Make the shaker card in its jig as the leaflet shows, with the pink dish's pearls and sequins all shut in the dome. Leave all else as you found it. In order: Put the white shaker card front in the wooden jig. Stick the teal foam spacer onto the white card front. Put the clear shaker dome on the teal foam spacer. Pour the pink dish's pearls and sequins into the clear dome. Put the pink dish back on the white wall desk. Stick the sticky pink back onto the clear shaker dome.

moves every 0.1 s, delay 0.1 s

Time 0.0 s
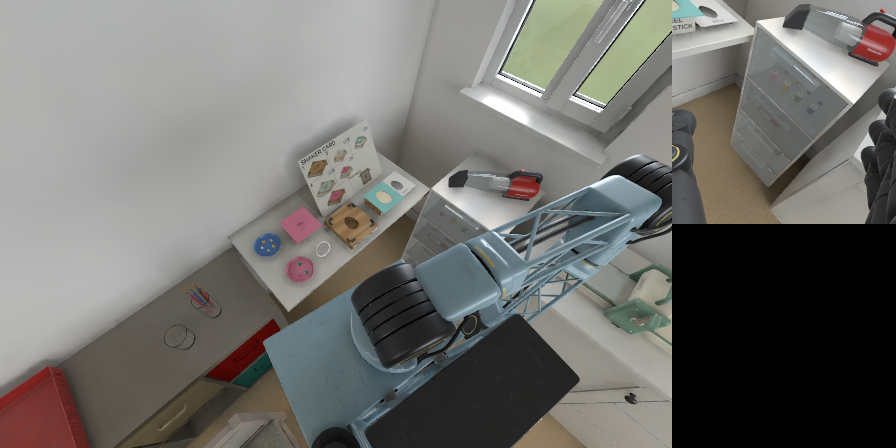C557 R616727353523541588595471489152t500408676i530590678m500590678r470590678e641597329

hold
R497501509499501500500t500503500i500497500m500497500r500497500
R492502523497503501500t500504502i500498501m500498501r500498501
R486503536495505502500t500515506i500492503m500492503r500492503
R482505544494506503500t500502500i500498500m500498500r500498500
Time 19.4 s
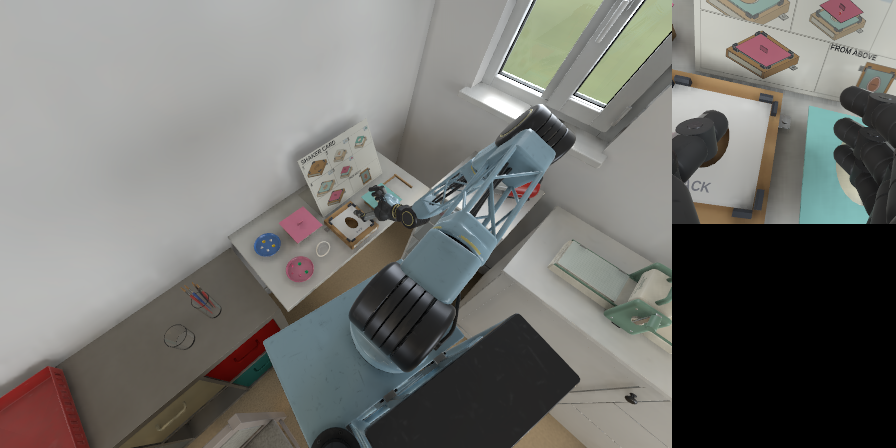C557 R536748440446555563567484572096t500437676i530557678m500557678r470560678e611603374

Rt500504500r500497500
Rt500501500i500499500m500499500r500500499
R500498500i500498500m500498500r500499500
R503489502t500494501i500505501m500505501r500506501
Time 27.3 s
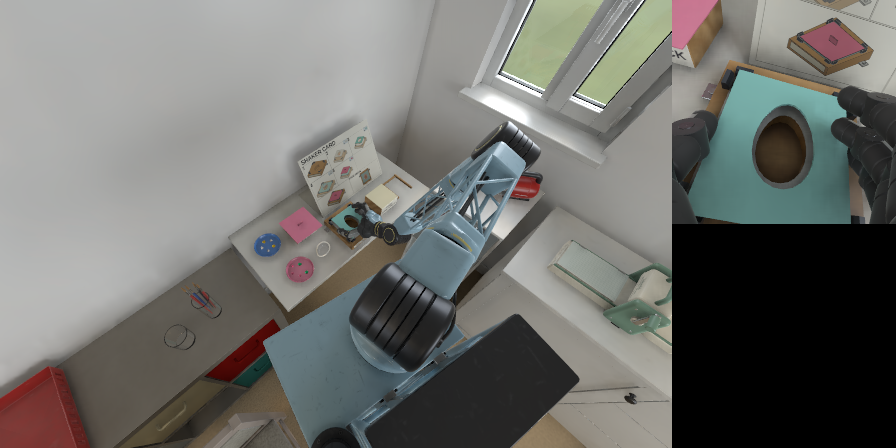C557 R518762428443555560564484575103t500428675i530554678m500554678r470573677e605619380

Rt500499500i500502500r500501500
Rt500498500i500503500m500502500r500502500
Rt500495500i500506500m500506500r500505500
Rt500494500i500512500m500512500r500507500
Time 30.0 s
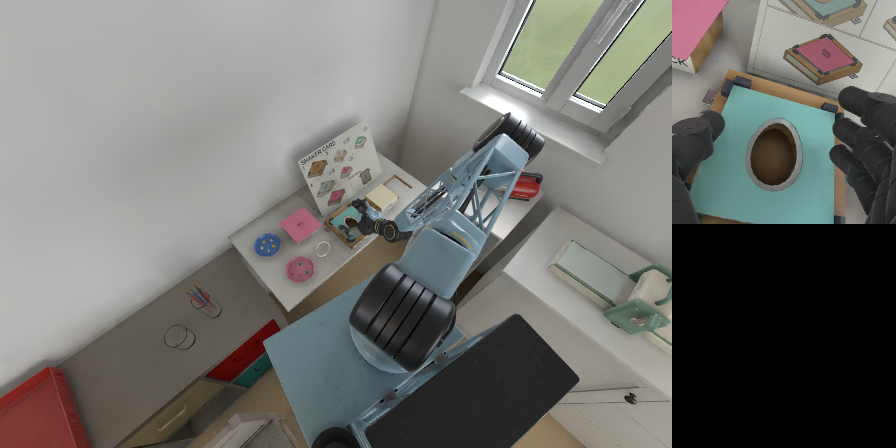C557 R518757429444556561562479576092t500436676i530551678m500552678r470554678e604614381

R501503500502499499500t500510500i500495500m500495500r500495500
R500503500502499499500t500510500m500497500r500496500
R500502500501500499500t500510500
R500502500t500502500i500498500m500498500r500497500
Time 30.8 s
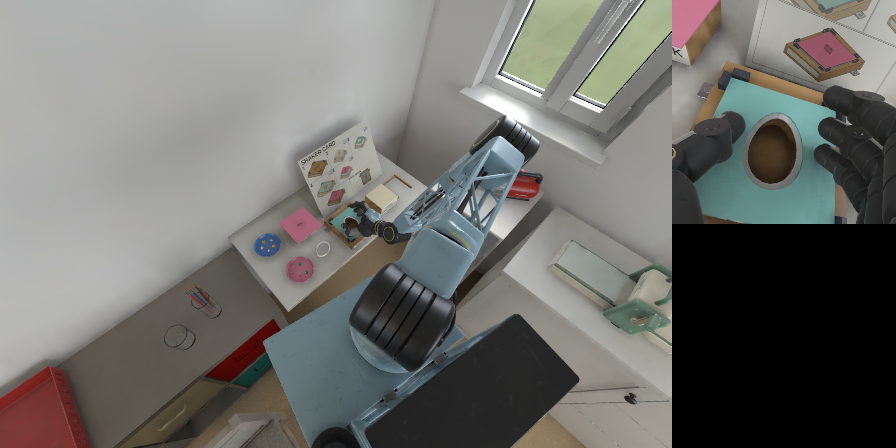C557 R519760429444555562561476576064t500454676i530541678m500541678r470541678e603616382

R500504500
R500505500m500502500r500502500
R500506500
R500507500
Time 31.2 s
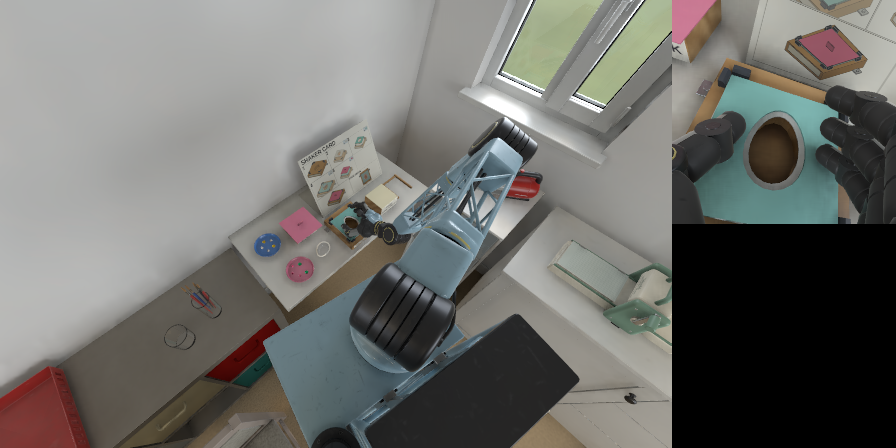C557 R518761429444555562561476576067t500453676i530544678m500544678r470544677e603618382

R501508500r500501501
R501509501r500501501
R501510501t500499501
hold
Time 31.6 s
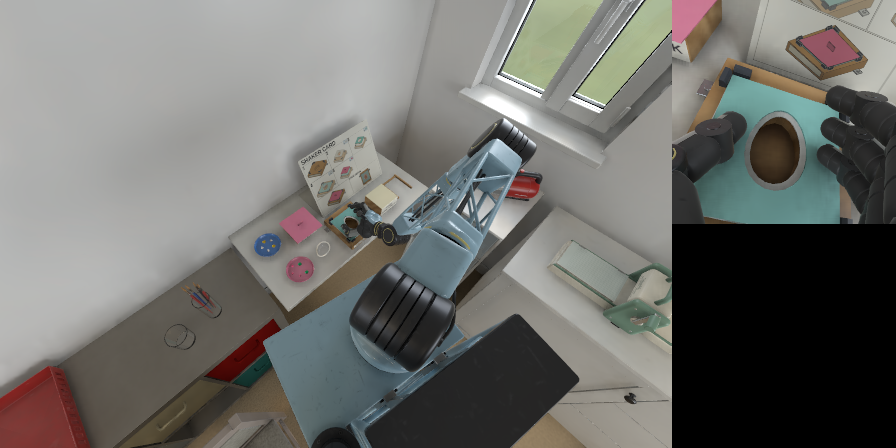C557 R518762429444554563561475576067t500454675i530544678m500544678r470545677e603618383

hold
Rt500498501r500500502
hold
Rt500497501
hold
R501502501t500494500i500503500m500503500r500503501
R500489501499499500500t500489500i500507500m500507500r500508501
R493478494500495501500t500484500i500510500m500510500r500512500
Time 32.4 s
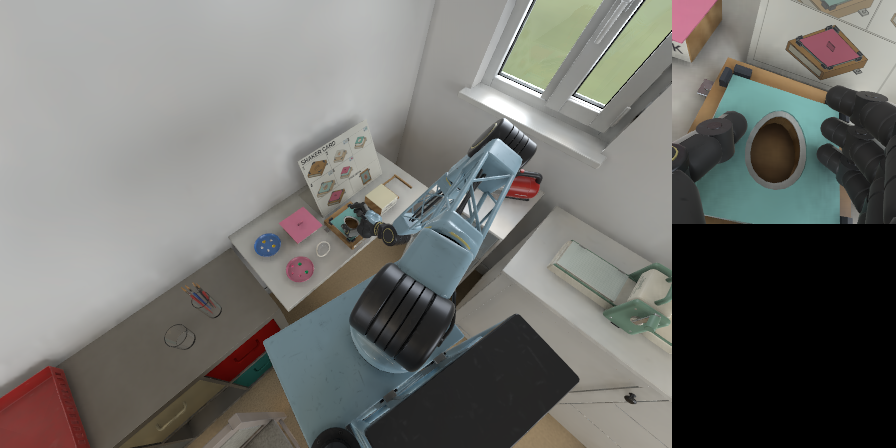C557 R519761429444555562561476576070t500452676i530545678m500545678r470546679e603616382

R484473481501490501500t500490500i500509500m500509500
R475480471501487502500t500496500r500504499
R470490467502485503500
R469497464502485503500t500501500
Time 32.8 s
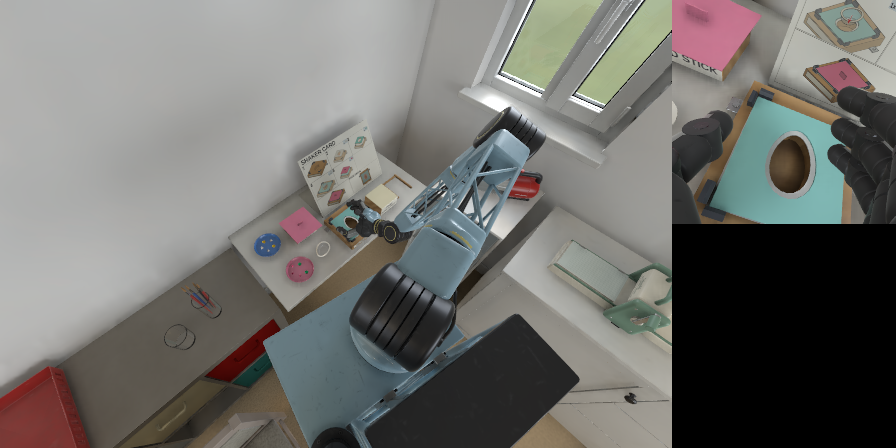C557 R510752420435553554549476584090t500441676i530555678m500555678r470556678e602610382

R469500463502485503500
R468503464501485503500
R469506466501486503500
R475509471501488502500e492517506
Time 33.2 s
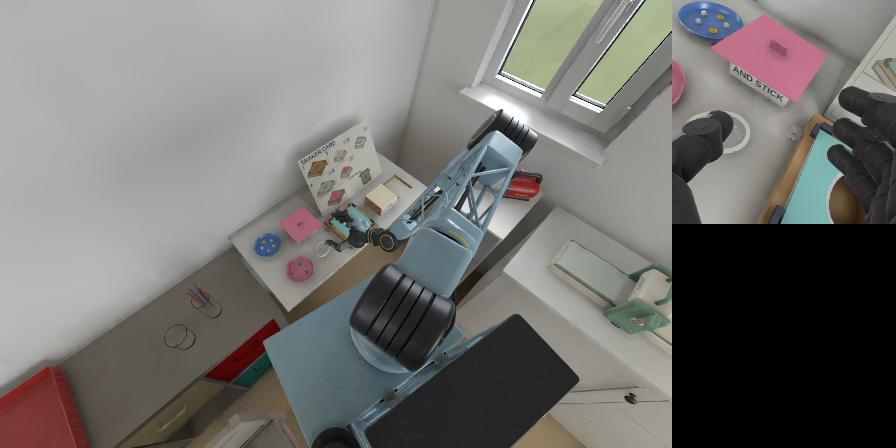C557 R498752406424549541533475591090t500442676i530555678m500555678r470555678e600614384

R482512478501490502500
R489510487500493502500
hold
R499502499500499500500
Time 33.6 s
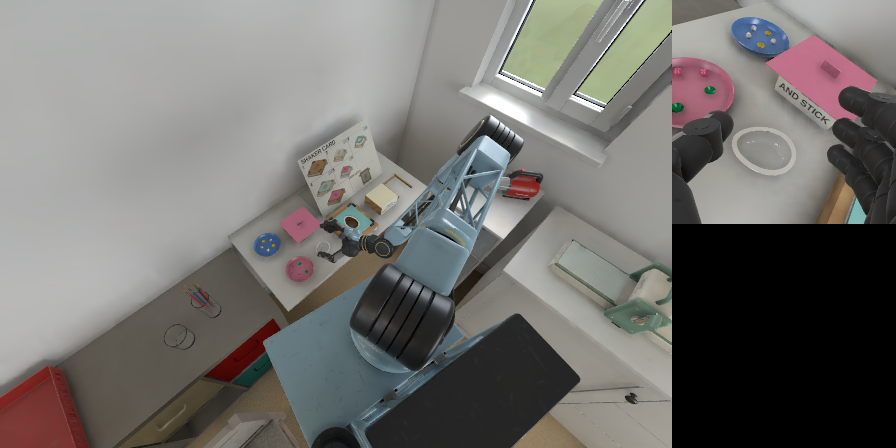C557 R490755396417547531520474594090t500442676i530555678m500555678r470555678e597620386

hold
R500500500
R498503500
R494509499500499500500
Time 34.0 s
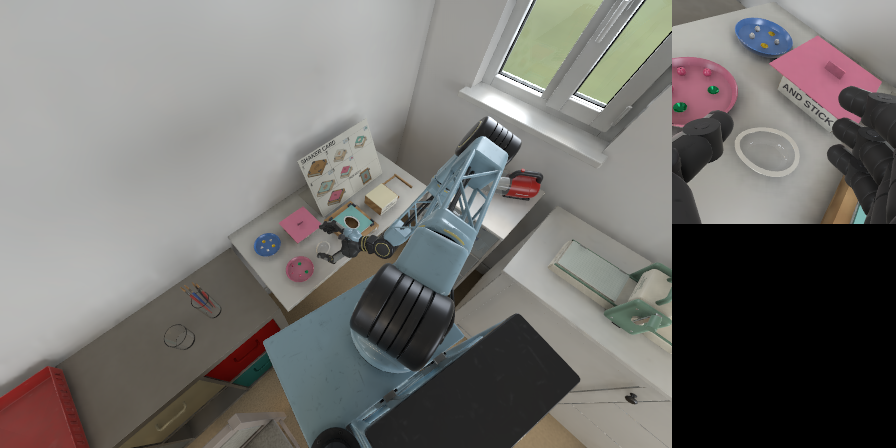C557 R489756395417547530519474595090t500442676i530555678m500555678r470555678e596620387

R493514498500498500500
R495517499500497500500
R497516499
R499513500
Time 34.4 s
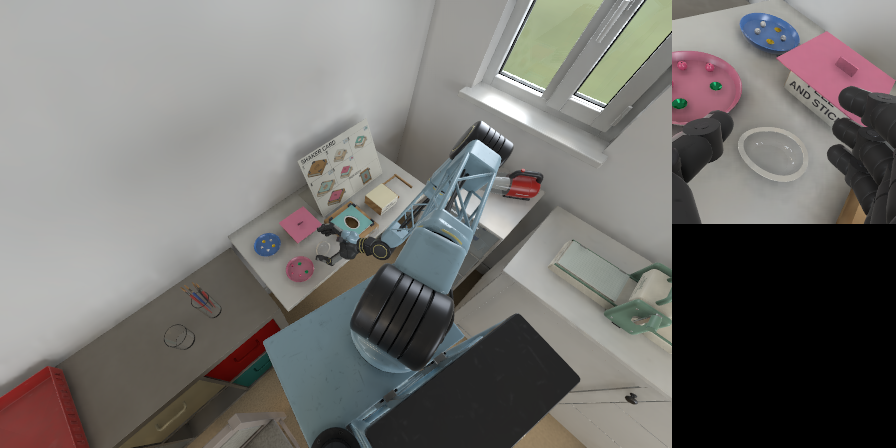C557 R487761395416546527517474595090t500442676i530555678m500555678r470555678e594625388

R500511499
R501510499
R500507500
hold
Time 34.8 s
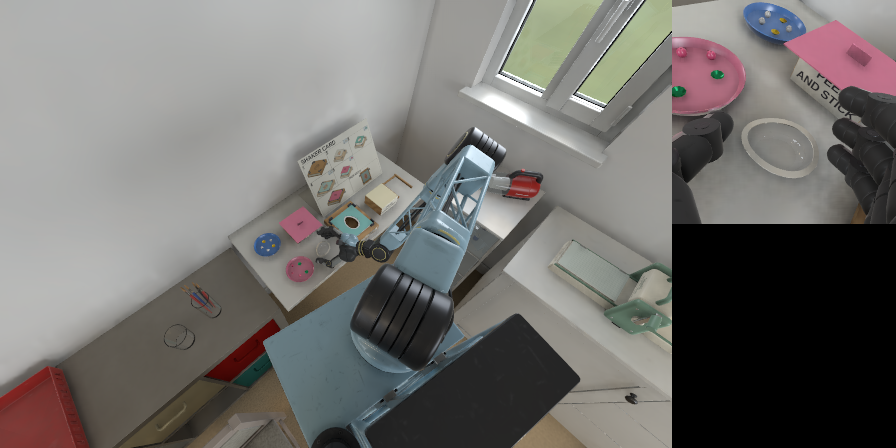C557 R487766395416546527516474595090t500442676i530555678m500555678r470555678e592630388

hold
hold
Rt500503500i500496500m500496500r500496500
Rt500506500i500493500m500493500r500493500
Rt500510500i500490500m500490500r500490500
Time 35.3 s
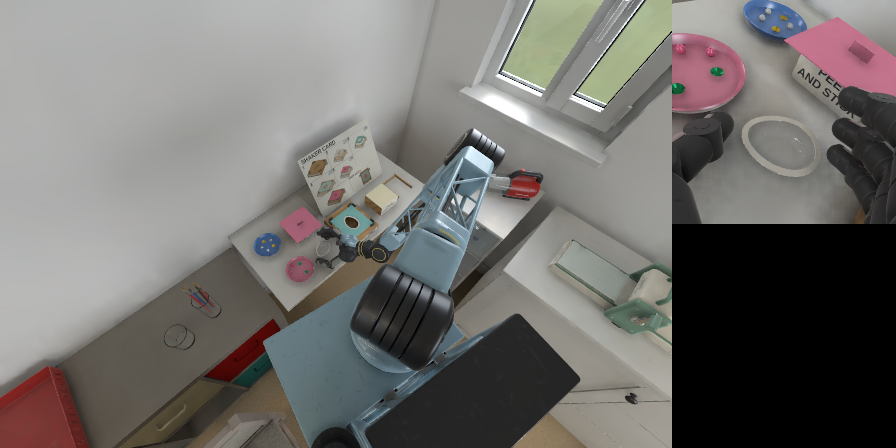C557 R487767395416546527516474595088t500443676i530554678m500554678r470554678e592630388

Rt500511500i500489500m500489500r500489500
Rt500511500i500488500m500488500r500488500
Rt500501500i500488500m500488500r500499500
Rt500498500i500488500m500488500r500501500
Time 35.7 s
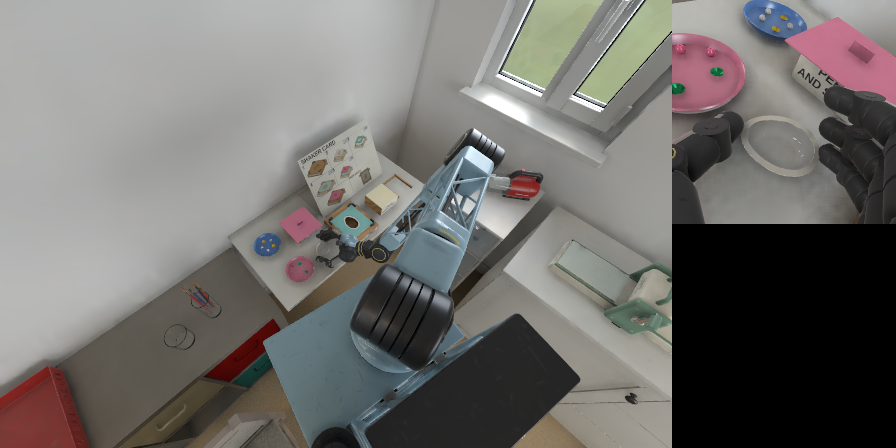C557 R487767395416547527516474595066t500451676i530541678m500541678r470545678e592630388

Ri500488500m500488500
Rt500504500i500502500m500502500r500497500
Rt500506500i500504500m500504500r500496500
hold
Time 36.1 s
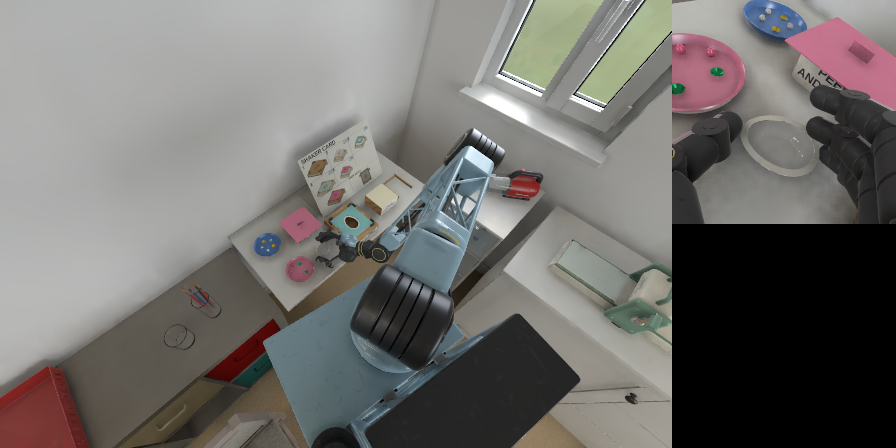C557 R487767395416547527516474595058t500451676i530533678m500533678r470546678e592630388

Rr500496500
Rt500503499
hold
hold
R501492500498503499500
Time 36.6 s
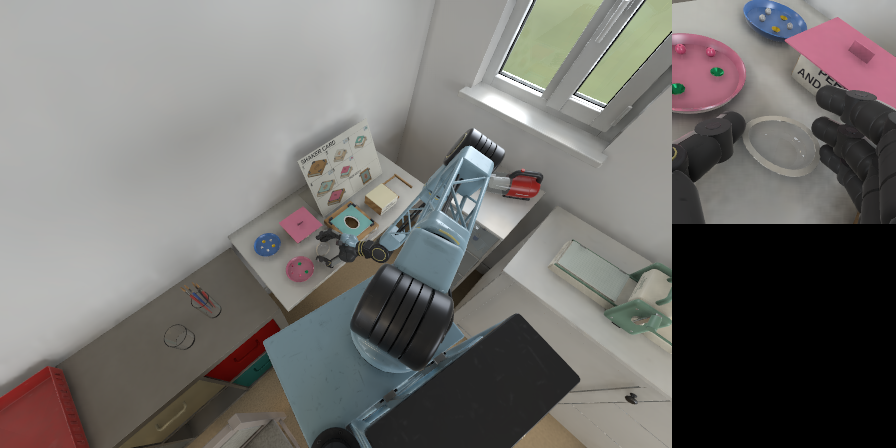C557 R487767395416547527516474595060t500453676i530536678m500536678r470546679e592630388

R501484500496507499500
R501481501493511498500
R502483503492514498500
R504485505492515497500
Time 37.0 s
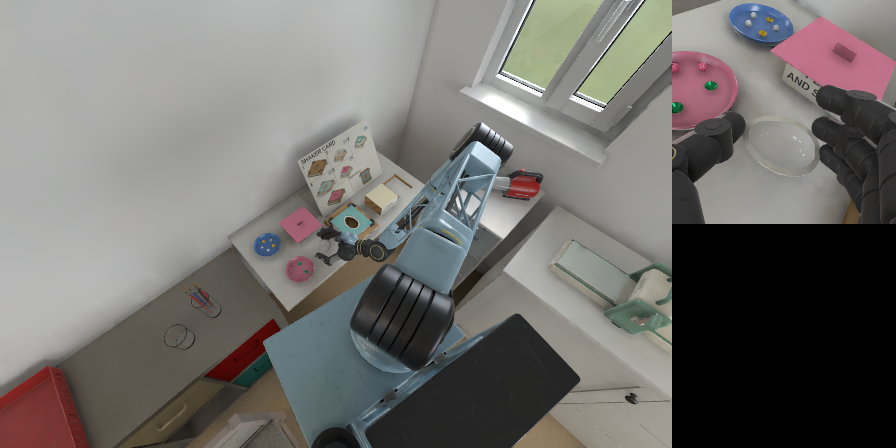C557 R487761395421551534528481594060t500453676i530536678m500536678r470546679e594625388

R506487506492516496500
R506489507492516496500
R507491508493516495500
R508492509493516494500
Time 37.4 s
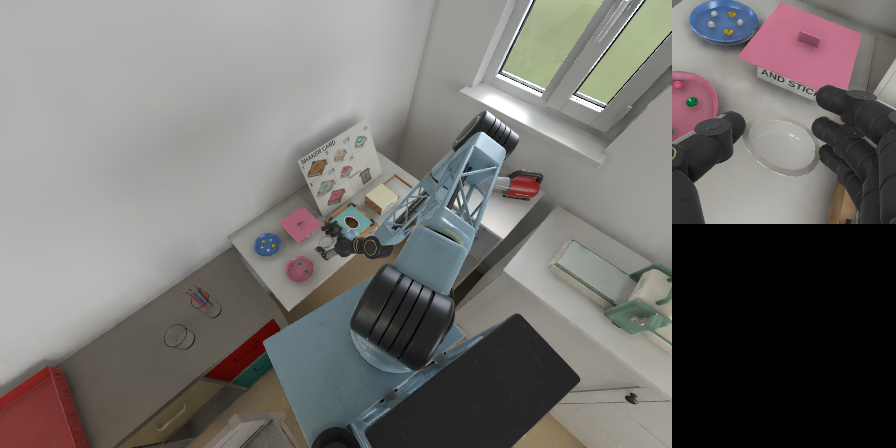C557 R490755398433559545549490587060t500453676i530536678m500536678r470546679e594617388

R509493510494516494500
R508495511495516494500
R509496511495517493500
R508496511496517493500
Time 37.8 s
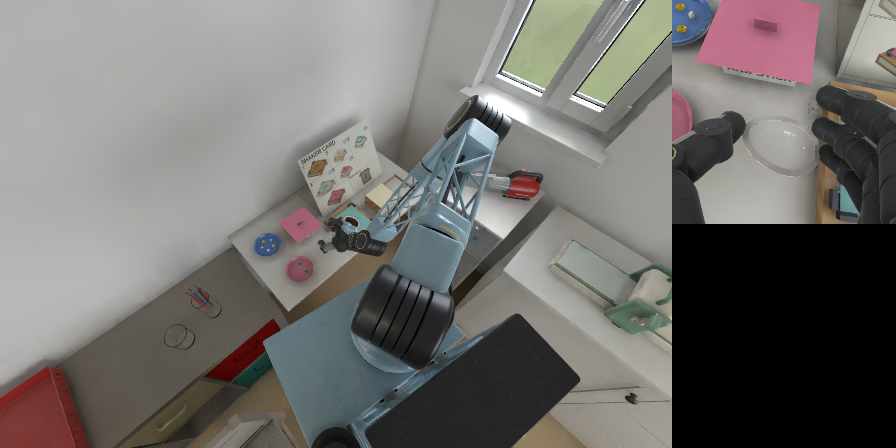C557 R494753403450569553568492573060t500453676i530536678m500536678r470546679e586609392

R508496511497517493500
R509498511498517493500
R509498511499517492500
R508498511500517492500
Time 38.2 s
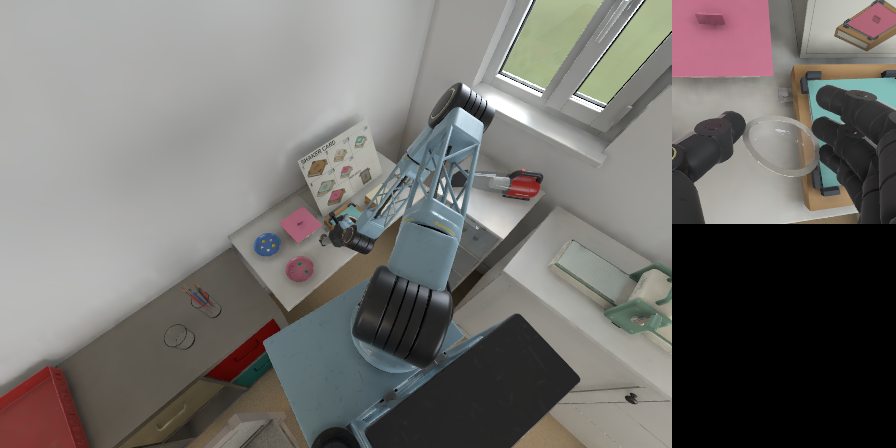C557 R499752408472575560583488554060t500453676i530536678m500536678r470546679e576604396

R508499512501517492500
R509500512503517493500e479510508
R508500512504517493500
R509501512505517494500
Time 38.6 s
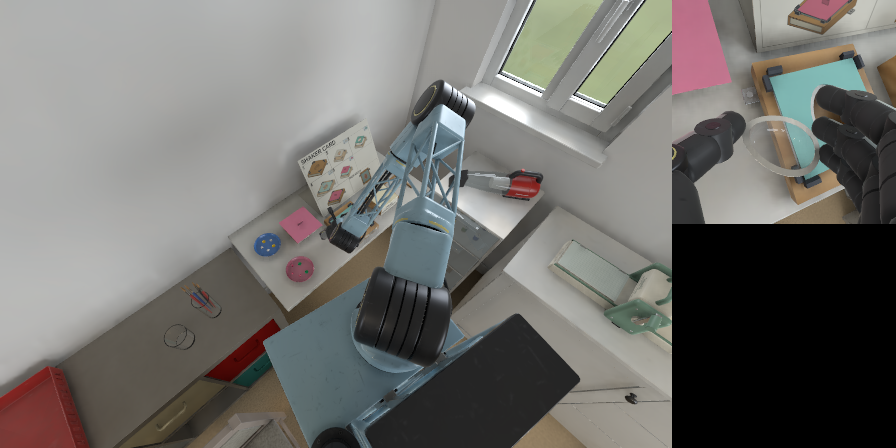C557 R504751413496576565592478531060t500453676i530536678m500536678r470546679e566605400

R508501512506517494500
R508502512506517495500
R508501512507517496500
R509502512508517496500
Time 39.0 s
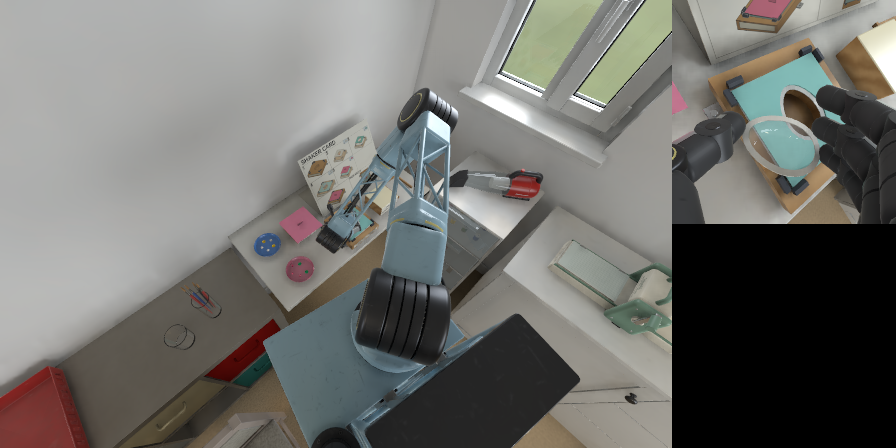C557 R508752418518570569595470506060t500453676i530536678m500536678r470546679e559611403

R508502512509517496500
R508503512509517497500
R508504512509516498500
R509504512509516498500e495526500
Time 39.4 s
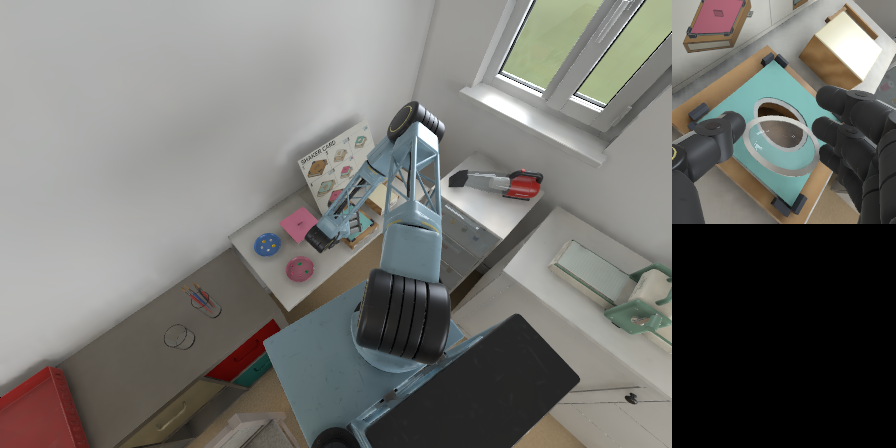C557 R513752424541559570591467474060t500453676i530536678m500536678r470546679e553624404

R509505511509516499500e497526499
R508506510509515500500e497526498
R507506510509514500500e496524498
R505506507507512500500e495521498
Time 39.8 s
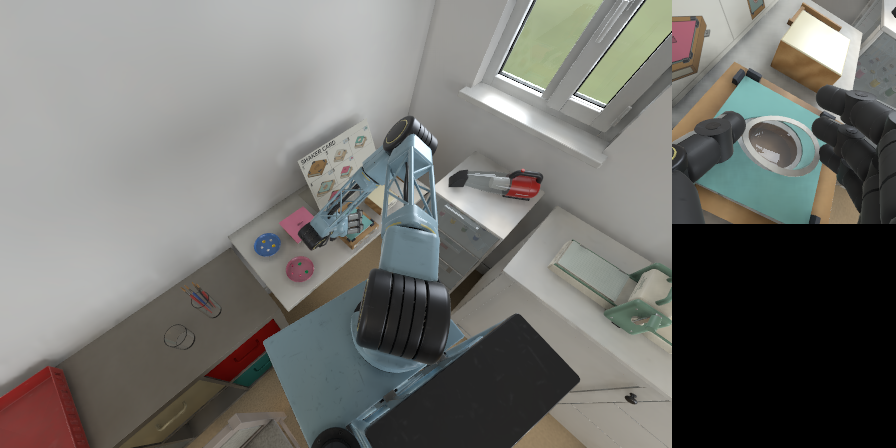C557 R517754428555551566583471453060t500453676i530536678m500536678r470546679e553632404

R503506504505508500500e490512500
R501504502503504500500e488502502
Re494500501
hold
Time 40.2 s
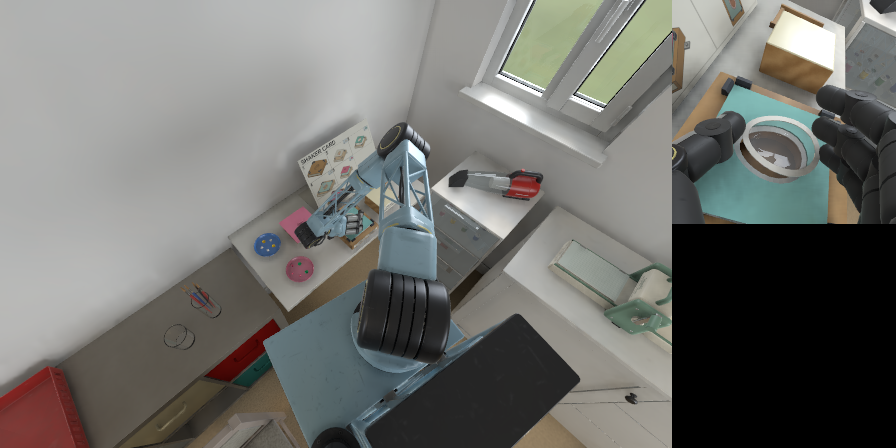C557 R518756430562547563578474442060t500453676i530536678m500536678r470546679e549637404

R501500500
hold
hold
R499500501501502499500e492498502
R499501502502503499500e485500502
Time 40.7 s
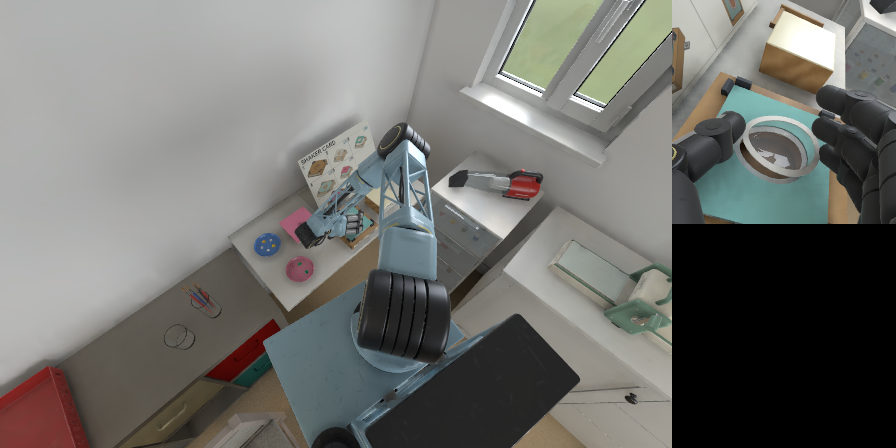C557 R518756430562547563578474443060t500453676i530536678m500536678r470546679e549637404

R497504502501502499500e484500502
R499506501501501499500e485500502
R500507500e489502501
R500506500500501500500
